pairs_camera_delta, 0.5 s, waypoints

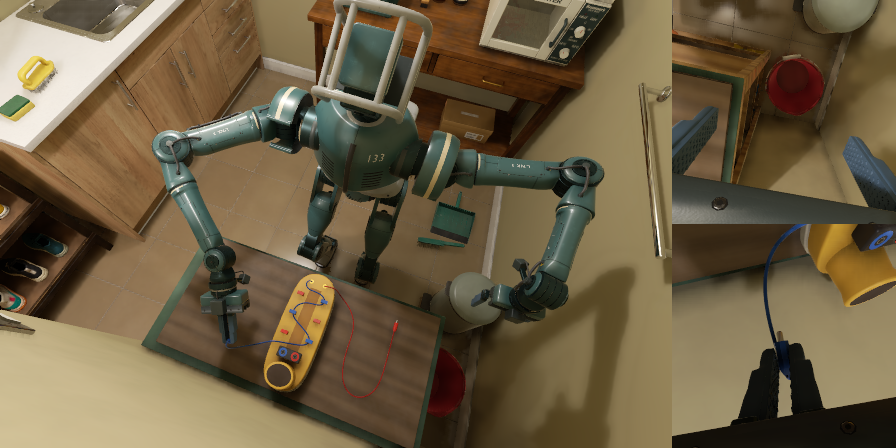R -276 295 826, 9 99 9, 99 -7 -15, 11. L 429 230 844, -3 44 90, 94 33 -13, 110. Base. Camera 1040, 3 -44 -90

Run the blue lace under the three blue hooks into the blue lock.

R: position x=+99 y=+26 z=+7 rotation rx=-3.1 ry=-15.7 rz=-10.8 grip=-11 | L: position x=+0 y=+0 z=+0 | base forward=+0 left=+0 turn_left=+0.0
